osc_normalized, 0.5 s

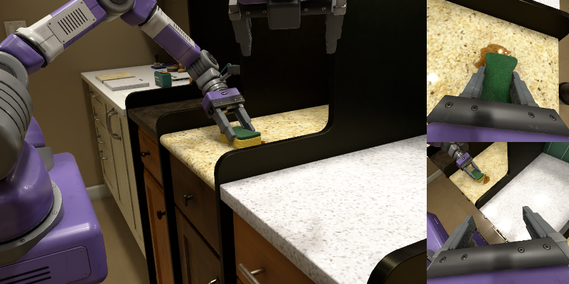R 402 -267 278, 44 61 -66, 80 -60 -1, 94. L 544 154 28, 10 -73 -68, -99 -15 0, 50. Camera 104 -705 318, 37 88 -31, 91 -41 -6

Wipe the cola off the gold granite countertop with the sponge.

[0.000, 0.000, 0.000, 0.000, 0.000, 0.000, -1.00, 0.261, -0.279, -0.003, 0.001, -0.005, 0.016, -0.02]
